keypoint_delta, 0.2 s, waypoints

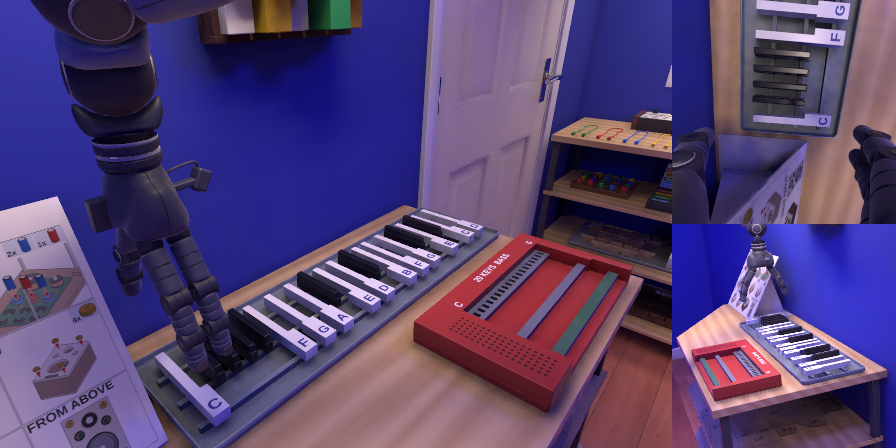R -207 307 417, 0 100 0, 74 0 -68, 152, tips 0 -92 177, 15 90 178, -15 90 178. Base. Camera 438, -1 43 90, 100 3 0

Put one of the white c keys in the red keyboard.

R505523496500501498502500501t500500500i500500500m500500500 B500500500
